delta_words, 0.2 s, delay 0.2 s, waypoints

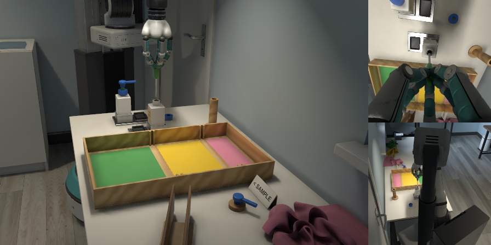R -86 281 1195, 0 100 -1, 88 0 -47, 7, tips 0 -13 146, 12 -4 146, 7 9 147, -6 9 147, -11 -4 146. Base. Camera 543, 1 39 92, 100 -3 0

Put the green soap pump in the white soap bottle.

R down 30 close 7t500515491i479507486m486482485r512480485l521508485 B500500500
